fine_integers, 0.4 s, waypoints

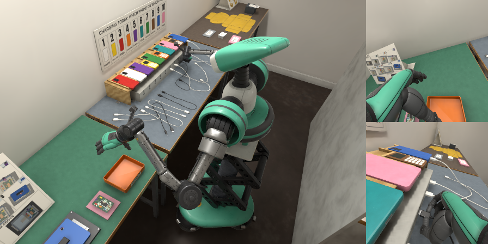R 619 -591 32, 42 -2 -91, -6 -100 0, 4, tips 18 33 106, 18 59 108, 6 45 63, -10 43 56, -22 42 51. L 435 429 203, 7 -16 -98, -91 -42 0, 96, tips 15 12 123, 21 -106 124, 4 -106 125, -13 -107 122, -28 -104 102. Base. Camera -58 876 1014, 27 -64 -72, -89 -45 6
61950,-59106,3185,30553,-959,6707,443,1816,3286,10626,1813,5908,10809,645,4550,6259,-1027,4276,5614,-2200,4197,5072,43487,42859,20312,25616,-16295,2280,9600,1511,1200,12309,2108,-10567,12423,402,-10621,12530,-1250,-10690,12154,-2811,-10439,10220,0,0,0

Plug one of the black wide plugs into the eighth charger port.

62679,-59252,3108,30390,-800,7630,0,2075,4915,9717,2187,4228,9700,647,4558,6261,-1061,4222,5601,-2135,4110,5127,43585,42834,20277,25617,-16294,2262,9600,1511,1200,12309,2108,-10567,12423,402,-10621,12530,-1250,-10690,12154,-2811,-10439,10221,-13,0,-8
